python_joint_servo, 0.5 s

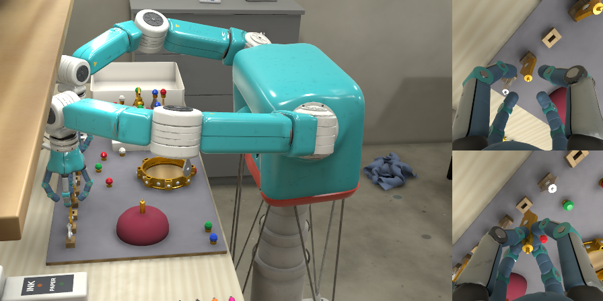R joints 108 25 -97 57 -64 80 50, 569 -58 113, -1 1 -100, -100 1 1, 0, tips 0 -7 122, 15 0 122, 0 6 123, -14 0 122. L joints 99 40 -87 66 -76 84 -46, 583 166 105, 0 0 -100, -3 -100 0, 39, tips 0 26 123, 26 0 123, 0 -26 123, -26 0 123. Torso joints 319. Base. Camera 485 1355 819, -19 -87 -45, -98 19 5
right.servo_j([1.890, 0.437, -1.699, 1.003, -1.122, 1.389, 0.875])
right.gripper.move(0.000)
right.move_thumb(0.000, -0.007, 0.122)
right.move_index(0.015, 0.000, 0.122)
right.move_middle(0.000, 0.006, 0.123)
right.move_ring(-0.014, 0.000, 0.122)
left.servo_j([1.732, 0.695, -1.523, 1.159, -1.325, 1.459, -0.810])
left.gripper.move(0.039)
left.move_thumb(0.000, 0.026, 0.123)
left.move_index(0.026, 0.000, 0.123)
left.move_middle(0.000, -0.026, 0.123)
left.move_ring(-0.026, 0.000, 0.123)
torso.move(0.319)
base.move(0.000, 0.000, 0.000)

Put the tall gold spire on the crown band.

right.servo_j([2.022, 0.662, -1.715, 1.626, -1.122, 1.259, 1.248])
right.move_thumb(0.000, 0.003, 0.116)
right.move_index(-0.001, 0.000, 0.114)
right.move_middle(0.000, -0.010, 0.112)
right.move_ring(0.001, 0.000, 0.114)
left.servo_j([1.729, 0.693, -1.524, 1.157, -1.325, 1.457, -0.811])
left.move_thumb(0.000, 0.027, 0.123)
left.move_index(0.027, 0.000, 0.123)
left.move_middle(0.000, -0.027, 0.123)
torso.move(0.320)
